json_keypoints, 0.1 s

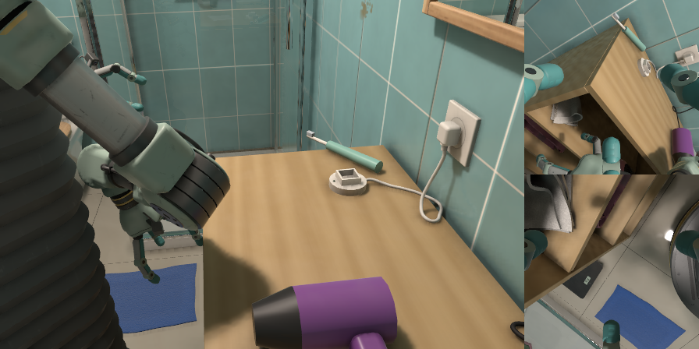R 306 -174 696, 26 -27 -93, -65 66 -38, 115, tips 0 -66 147, 57 33 147, -57 33 147. L 398 -9 961, 64 -70 -33, 22 -24 95, 89, tips 0 53 147, 46 -26 147, -45 -27 147. Camera -109 -752 1288, 67 53 -51, 61 -79 -2
{"right": {"points": [273.9, -141.4, 806.6, 349.3, -218.8, 721.2, 261.9, -129.5, 669.9], "thumb": [0.0, -65.6, 146.6], "index": [56.5, 32.8, 146.9], "middle": [-57.0, 32.7, 146.9]}, "left": {"points": [321.4, 74.7, 1000.0, 409.5, -22.6, 1012.5, 385.8, 4.1, 909.1], "thumb": [0.0, 53.0, 146.7], "index": [45.6, -26.3, 146.6], "middle": [-45.3, -26.5, 146.6]}}

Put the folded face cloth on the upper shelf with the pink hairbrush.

{"done": true}
